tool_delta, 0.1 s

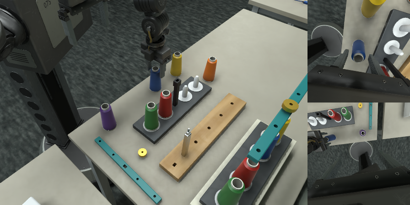R -178 353 583, 0 100 0, -60 0 -80, 110. L 5 616 722, 0 100 0, 74 0 -68, 60. Base. Camera 715, 0 75 67, 100 0 0

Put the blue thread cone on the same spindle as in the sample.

R500500500 L499499507500500500500
